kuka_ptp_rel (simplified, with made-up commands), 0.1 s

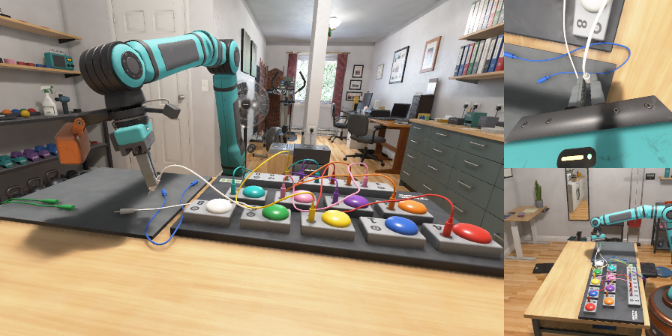R joints -7 12 93 10 82 60, 735 127 106, -14 16 -98, 81 58 -1, 11. Base. Camera 1115 511 289, -89 -35 -29, -38 92 3

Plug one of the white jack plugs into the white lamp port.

PTP_REL {A1 0.12, A2 1.78, A3 -1.20, A4 3.65, A5 5.08, A6 -2.68}
GRIP(0.0)
